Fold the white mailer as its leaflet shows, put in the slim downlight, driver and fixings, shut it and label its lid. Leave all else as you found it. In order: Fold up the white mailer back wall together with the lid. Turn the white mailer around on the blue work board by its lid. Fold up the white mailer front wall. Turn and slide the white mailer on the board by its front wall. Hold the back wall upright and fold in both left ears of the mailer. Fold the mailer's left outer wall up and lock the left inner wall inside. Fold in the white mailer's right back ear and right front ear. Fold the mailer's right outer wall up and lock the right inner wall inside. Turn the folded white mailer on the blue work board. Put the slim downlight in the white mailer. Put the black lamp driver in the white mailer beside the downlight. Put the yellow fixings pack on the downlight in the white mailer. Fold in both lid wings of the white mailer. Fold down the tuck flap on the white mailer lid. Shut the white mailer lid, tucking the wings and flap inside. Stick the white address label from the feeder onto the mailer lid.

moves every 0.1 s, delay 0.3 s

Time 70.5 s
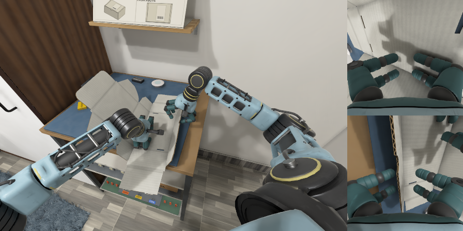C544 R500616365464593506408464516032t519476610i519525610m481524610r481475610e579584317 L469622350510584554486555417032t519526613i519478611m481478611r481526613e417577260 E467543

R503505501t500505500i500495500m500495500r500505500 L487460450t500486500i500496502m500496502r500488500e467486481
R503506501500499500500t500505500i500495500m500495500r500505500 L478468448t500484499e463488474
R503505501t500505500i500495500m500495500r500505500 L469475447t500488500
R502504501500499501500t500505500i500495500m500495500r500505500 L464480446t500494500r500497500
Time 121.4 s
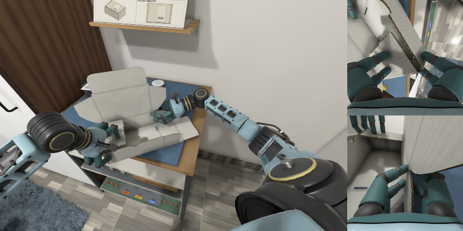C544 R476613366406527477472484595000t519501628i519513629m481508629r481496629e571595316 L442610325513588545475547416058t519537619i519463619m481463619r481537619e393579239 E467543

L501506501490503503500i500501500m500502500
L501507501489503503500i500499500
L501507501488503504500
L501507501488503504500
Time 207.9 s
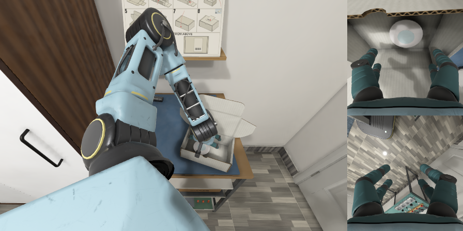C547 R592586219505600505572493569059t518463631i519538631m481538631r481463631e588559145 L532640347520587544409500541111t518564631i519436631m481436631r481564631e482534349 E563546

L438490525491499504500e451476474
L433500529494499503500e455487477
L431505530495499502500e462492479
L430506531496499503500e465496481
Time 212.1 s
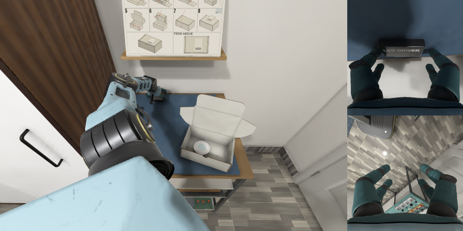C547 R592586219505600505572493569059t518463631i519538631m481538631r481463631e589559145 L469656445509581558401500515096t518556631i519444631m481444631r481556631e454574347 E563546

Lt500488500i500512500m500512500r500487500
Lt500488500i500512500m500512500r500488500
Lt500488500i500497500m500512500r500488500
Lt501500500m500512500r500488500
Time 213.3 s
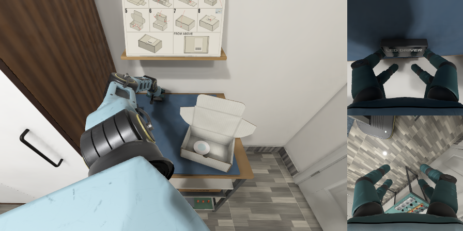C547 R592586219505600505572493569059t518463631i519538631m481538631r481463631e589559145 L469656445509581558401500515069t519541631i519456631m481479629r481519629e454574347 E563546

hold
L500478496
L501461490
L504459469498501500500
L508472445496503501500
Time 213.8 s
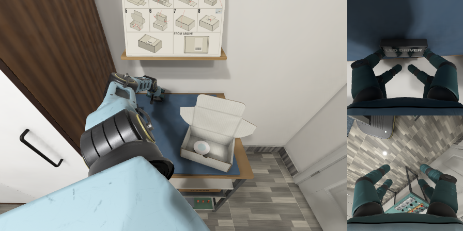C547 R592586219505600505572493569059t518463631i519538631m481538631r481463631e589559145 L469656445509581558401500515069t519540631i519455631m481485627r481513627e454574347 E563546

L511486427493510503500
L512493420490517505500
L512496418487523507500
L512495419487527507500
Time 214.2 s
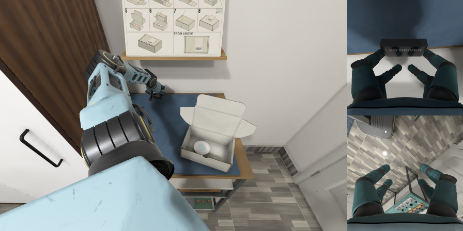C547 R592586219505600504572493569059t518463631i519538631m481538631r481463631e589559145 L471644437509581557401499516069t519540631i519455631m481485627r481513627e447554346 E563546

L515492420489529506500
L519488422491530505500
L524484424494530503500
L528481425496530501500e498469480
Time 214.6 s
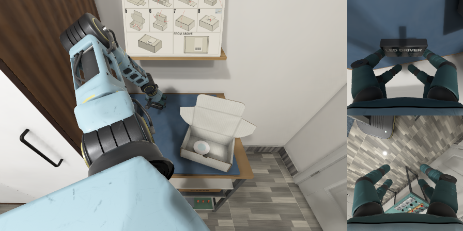C547 R592586219505600504572493569059t518463631i519538631m481538631r481463631e589559145 L475642410515589544408496540069t519540631i519455631m481485627r481513627e446534342 E563546

L530480426497530500500e492474478
L531480427497530499500e481483475
L533481428498531497500e476492476
L537483431498532496500e481497482
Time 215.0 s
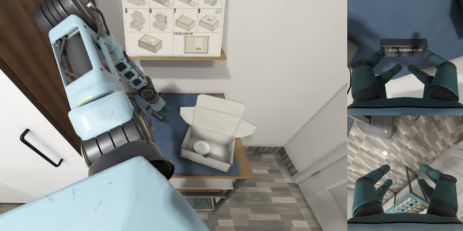C547 R592586219505600504572493569059t518463631i519538631m481538631r481463631e589559146 L483637384524592530429496570069t519540631i519455631m481485627r481513627e445521335 E563546

L549489443498532495500e491507499
L561496456498531494500
L570502466499531493500
L574504471499531492500
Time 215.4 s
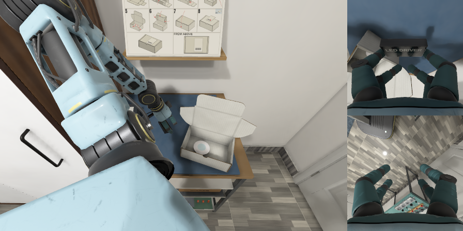C547 R592586219505600505572493569059t518463631i519538631m481538631r481463631e589559146 L494630360534592518459498591069t519540631i519455631m481485627r481513627e439516327 E563546

L574504473499530492500
L575503474499530492500
L575503473500528492500
L571502475500525493500
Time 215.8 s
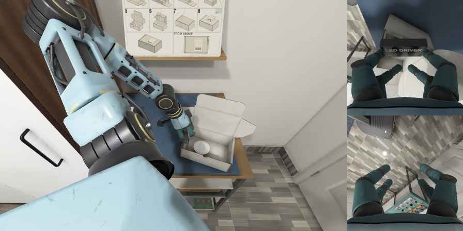C547 R592586219505600505572493569059t518463631i519538631m481538631r481463631e589559146 L517630346544590501495501600069t519540631i519455631m481485627r481513627e440526335 E563546

L549501482500516495500
L525500491
hold
hold
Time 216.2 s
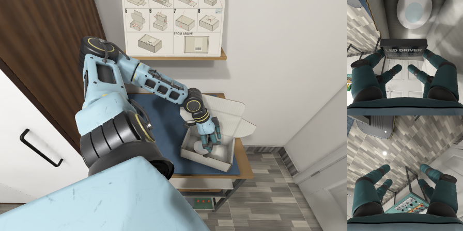C547 R592586219506600505572493569059t518463631i519538631m481538631r481463631e589559146 L543631337549586484529501596069t519540631i519455631m481485627r481513627e447552347 E563546

hold
L500499499
hold
L502505501
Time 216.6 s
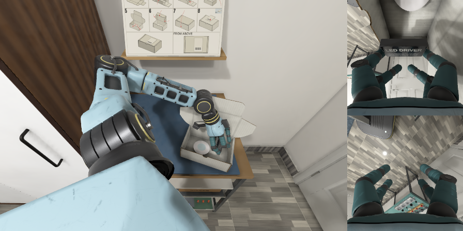C547 R592586219505600505572493569059t518463631i519538631m481538631r481463631e589559145 L550631335549585481536500593069t519540631i519455631m481485627r481513627e450560348 E563546

L504517505500500499500
L506527507
L506532506500500498500
L504532503
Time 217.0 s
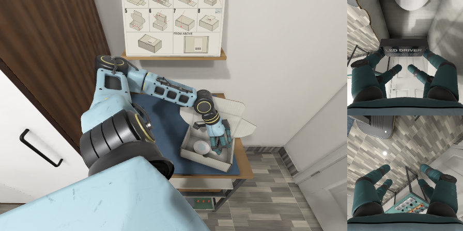C547 R592586219505600505572493569059t518463631i519538631m481538631r481463631e589559145 L550632335550585481536500593069t519540631i519455631m481485627r481513627e450561348 E563546

L502532500
L501529499
L500525499
L499520499
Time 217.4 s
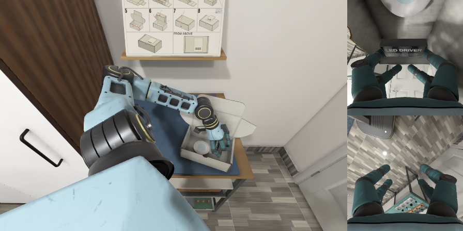C547 R592586219505600505572493569059t518463631i519538631m481538631r481463631e589559145 L552642337551584480536500593069t519540631i519455631m481485627r481513627e452569348 E563546

L499516499
L499511499
hold
hold
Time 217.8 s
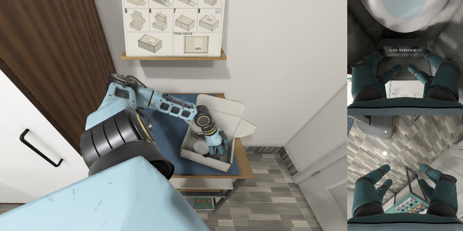C547 R592586219505600505572493569059t518463631i519538631m481538631r481463631e589559145 L553652337551584481536500593069t519540631i519455631m481485627r481513627e454575347 E563546

hold
L499500498t500485499i499523498
Lt500495500i500508500
L499500498t500501500i500499500m500499500r500501500
Lt500503500i500497500m500497500r500503500
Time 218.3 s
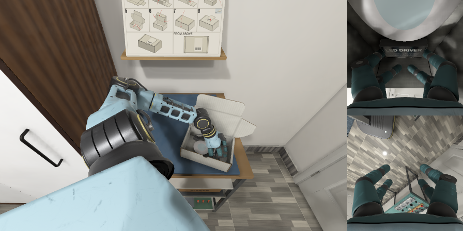C547 R592586219505600505572493569059t518463631i519538631m481538631r481463631e589559145 L553655337551584481536500593069t519540631i519455631m481485627r481513627e455577346 E563546

Lt500505500i500495500m500494501r500506501
Lt500515500i500485500m500471504r500530504
Lt500512500i500489500m500470504r500531504
Lt500504500i500496500m500475502r500526502
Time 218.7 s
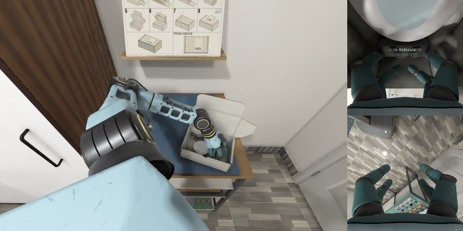C547 R592586219505600505572493569059t518463631i519538631m481538631r481463631e589559146 L553655337551584481536500593073t519542631i519453631m481485627r481514627e455577346 E563546

Lt500496500i500505500m500486500r500514500
Li500508500
L499500500r500504500
hold
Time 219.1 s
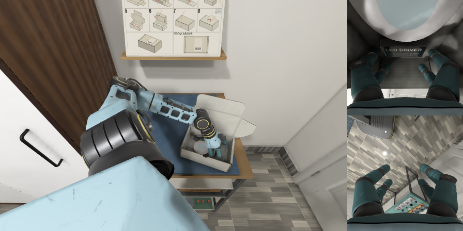C547 R592586219505600505572493569059t518463631i519538631m481538631r481463631e589559146 L553655337551584481536500593096t519554631i519442631m481457632r481543632e455577346 E563546

hold
Lm500499500
hold
hold
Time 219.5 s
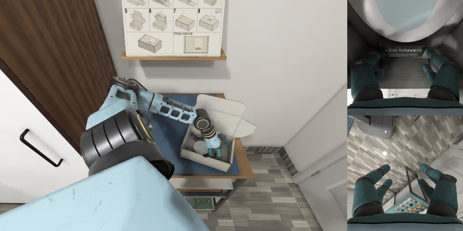C547 R592586219505600505572493569059t518463631i519538631m481538631r481463631e589559146 L552655337551584481536500593084t519550631i519450631m481451631r481550631e455577346 E563546

Le499506497
L500499499e496515493
Le492524487
L499500499500500500500e491532482
L499500499e491537477
Le492543471
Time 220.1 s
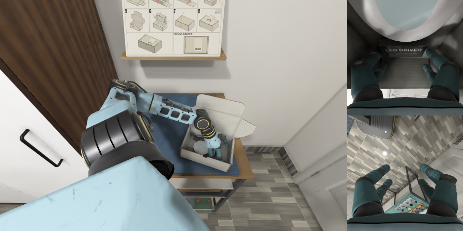C547 R592586219505600505572493569059t518463631i519538631m481538631r481463631e589559145 L553655337551584481536500593084t519550631i519450631m481450631r481550631e454579345 E563546

Le496546465
Le500548460
Le506548455
Le513546452
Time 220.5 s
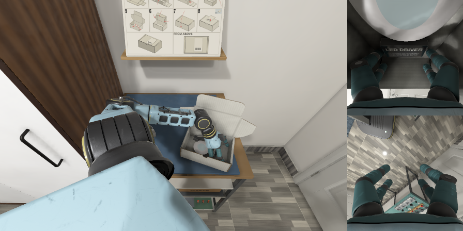C547 R592586219505600505572493569059t518463631i519538631m481538631r481463631e589559145 L553655337551584480536500593084t519550631i519450631m481450631r481550631e451591338 E563546

L500499499e519543450
Le526538449
Le529532452
Le523520467
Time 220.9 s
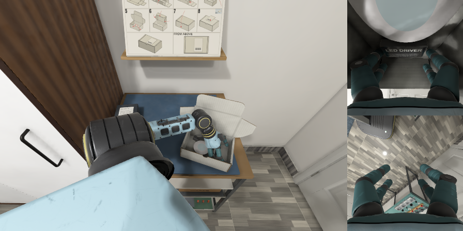C547 R592586219505600505572493569059t518463631i519538631m481538631r481463631e589559146 L552656337551584480536500593084t519550631i519450631m481450631r481550631e452608323 E563546

hold
L501499499
hold
hold
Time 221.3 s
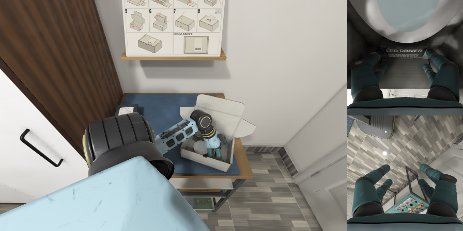C547 R592586219505600505572493569059t518463631i519538631m481538631r481463631e589559146 L552656337551584481536500593084t519550631i519450631m481450631r481550631e460619307 E563546

L500486500t500498500i500503500m500503500r500498500
L499473500t500492501i500512501m500511501r500489501
L498460500t500497500i500505500m500504500r500496500
L496454498500499500500t500501500i500499500m500499500r500501500e504497510
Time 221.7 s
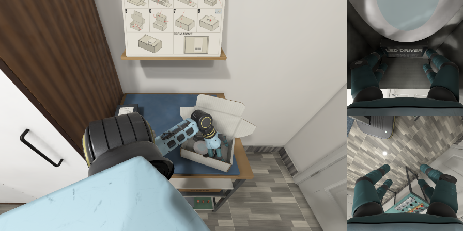C547 R592586219505600505572493569059t518463631i519538631m481538631r481463631e589559146 L552655337551584481536500593084t519550631i519450631m481450631r481550631e461620306 E563546

L490453496499496501500r500504499e502498506
L482457493498491503500e498499501
L475467490497486505500e492500494
L472478488496484506500
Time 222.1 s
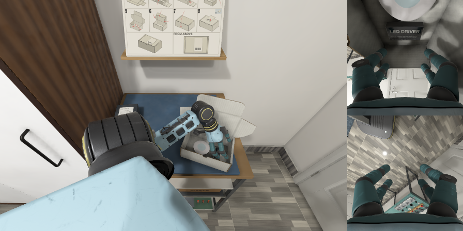C547 R592586219505600505572493569059t518463631i519538631m481538631r481463631e589559146 L552642337551584482535500594076t519547631i519455631m481455632r481546632e461619309 E563546

L479489491497488504500
L488496495
L496499499499498501500
L499500500
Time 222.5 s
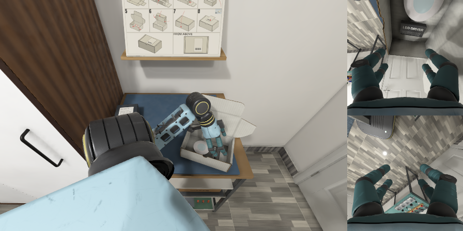C547 R592586219505600505572493569059t518463631i519538631m481538631r481463631e589559146 L543631334549586487519504598079t519548631i519453631m481453632r481548631e459619307 E563546

hold
hold
B500499506
B501497515
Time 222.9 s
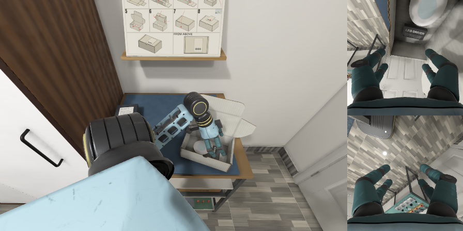C547 R592586219505600505572493569059t518463631i519538631m481538631r481463631e589559146 L542630333548587488515505599079t519548631i519453631m481453632r481548631e457619306 E563546

B501494527
B501491538
B502489548
B503487556
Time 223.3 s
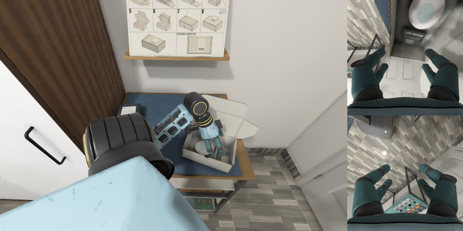C547 R592586219506600505572493569059t518463631i519538631m481538631r481463631e588559145 L542630333548587488516505599079t519548631i519453631m481453632r481548631e458619306 E563546

B503485564
B503484570
B503483575
B504483579
